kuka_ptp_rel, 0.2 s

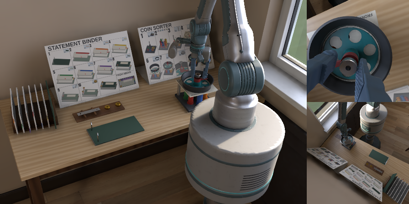R joints 9 33 125 -1 22 25, 463 -72 155, 1 -1 -100, 55 84 0, 37. Torso joints 248. Base. Camera -826 689 1076, 74 -32 -59, -37 -93 3

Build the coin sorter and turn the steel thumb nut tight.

PTP_REL {A1 0.04, A2 -0.31, A3 0.86, A4 0.70, A5 -0.25, A6 -25.44}
